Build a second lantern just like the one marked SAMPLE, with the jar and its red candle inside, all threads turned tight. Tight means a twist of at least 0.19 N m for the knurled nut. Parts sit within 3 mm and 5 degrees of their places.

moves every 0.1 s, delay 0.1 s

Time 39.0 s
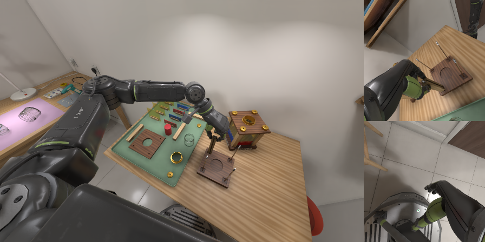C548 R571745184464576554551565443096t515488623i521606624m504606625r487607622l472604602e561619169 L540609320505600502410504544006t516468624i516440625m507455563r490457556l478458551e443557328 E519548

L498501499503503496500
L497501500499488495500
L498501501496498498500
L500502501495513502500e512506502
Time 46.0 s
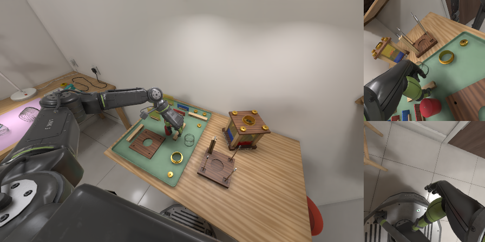C548 R571746184464576554550565443096t515488623i521606624m504606625r487607622l472604602e561619170 L496629342500600500412500547018t515477625i515430625m506457574r490460566l479461560e415564318 E519548

L501499500
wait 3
L501504501t500496499i500503499
L501509502t501492498i501508498m500500498r500500498l500500498
L501512501t500497500i500502500m500499500r500499500l500501500
L501513501t500495499i500505499m500500499r500500499l500500499
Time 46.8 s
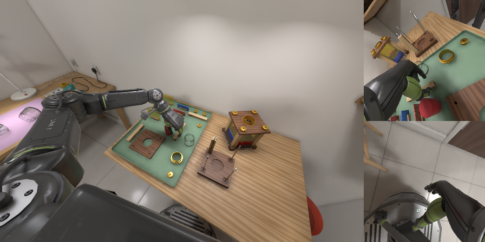C548 R571746184464576554550565443096t515488623i521606624m504606625r487607622l472604602e561619170 L496631342500600500412500547014t515473624i516433625m506457573r490460566l479461559e415565318 E519548

L500515500t499504501i499497501m500500502r500500501l500500501
L500515500
L500511500
L500508500
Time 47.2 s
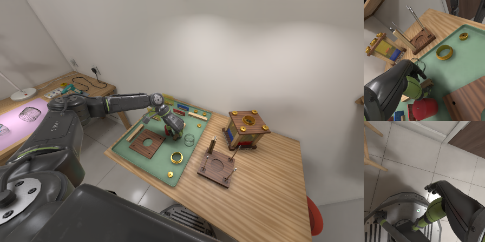C548 R571746184464576554550565443096t515488623i521606624m504606625r487607622l472604602e561619170 L496637342500600500412500547013t515473624i515433625m506457574r490460566l478461559e417568318 E519548

L500505500
L501503500
hold
L500502500
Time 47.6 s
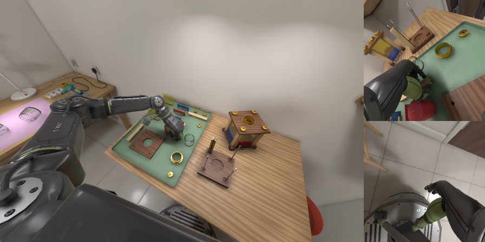C548 R571746184464576554551565443096t515488623i521606624m504606625r487607622l472604602e561619170 L496639342500600500412500547016t515475624i515432625m506457574r490460566l478461559e417570318 E519548

hold
Li499499500
hold
L499499500i499498500
L499496500t500495500i500503500
hold
Lt500495500i500504500
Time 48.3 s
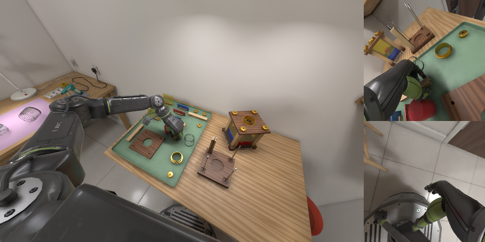C548 R571746184464576554550565443096t515488623i521606624m504606625r487607622l472604602e561619170 L496638342500600500412500547014t515473624i515432625m506457574r490460566l478461559e417569318 E519548

Lt500496500i500504500
Lt500496500i500504500
Lt500496500i500505500
Lt500499500i500502500
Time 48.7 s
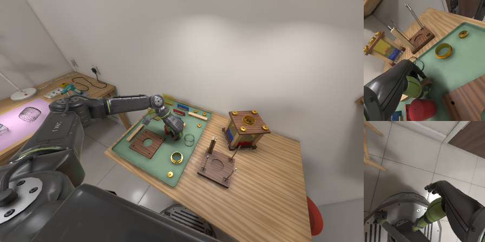C548 R571746184464576554550565443096t515488623i521606624m504606625r487607622l472604602e561619170 L496638342500600500412500547007t515469625i515436626m506457574r490460566l478461559e417569318 E519548

Lt500498499i500502499m500500498r500500499l501500499
Lr500500498l501500498
Lt501495499i501505499m500500497r500500497
Lt500495499l500500498
hold
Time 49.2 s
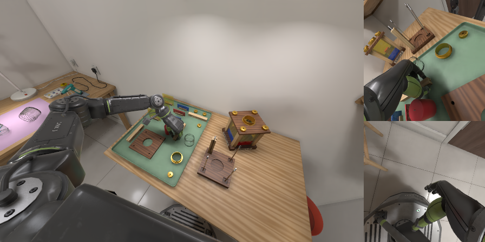C548 R571746184464576554550565443096t515488623i521606624m504606625r487607622l472604602e561619170 L496638342500600500412500547007t515468624i515437625m506457572r490460564l479461558e417569318 E519548

hold
L501489501
L502478503
L504469507e501485504
L505465510e505483506
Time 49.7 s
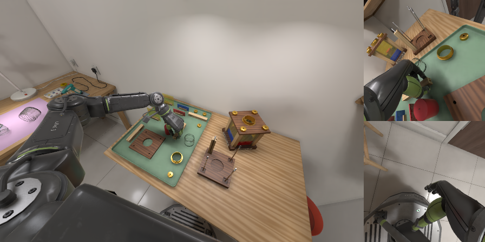C548 R571746184464576554550565443096t515488623i521606624m504606625r487607622l472604602e561619170 L496634343500600500412500547007t515468624i516437626m506457571r490460563l479461557e416568318 E519548

L508464515
L510466520
L512472525
L513474528
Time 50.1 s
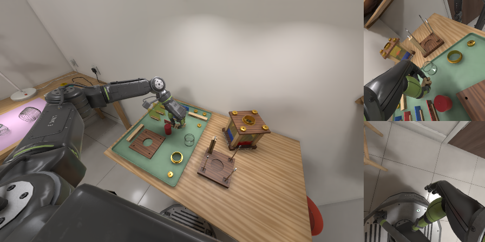C548 R571745184464576554551565443096t515488623i521606624m504606625r487607622l472604602e561619169 L499619349500600500412500547006t515468624i516437626m506457571r490460563l479461557e420561321 E519548

L514471529
L513467526e528484511
L511466522t501496499i500504499m500500499r500499499
L508470515
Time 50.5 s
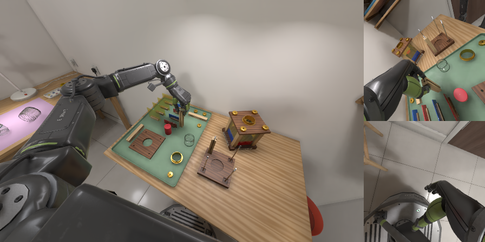C548 R571745184464576554550565443096t515488623i521606624m504606625r487607622l472604602e561619169 L505606361500600500412500547006t515468624i516437626m506457571r490460563l479461557e431557326 E519548

L504483507
L501494502
hold
hold
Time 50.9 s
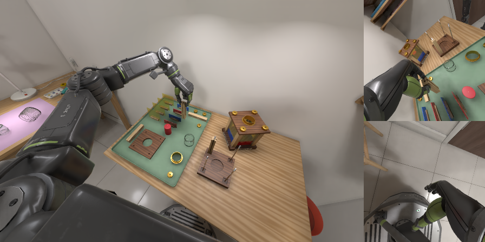C548 R571746184464576554550565443096t515488623i521606624m504606625r487607622l472604602e561619170 L507598365500600500412500547007t515468624i515437626m506457570r490459562l479461557e436553327 E519548

hold
Lt501493498i501506498
Lt502482495i503517495m500500499l500499499
Lt504471488i505527488m500500497r500500498l500499498
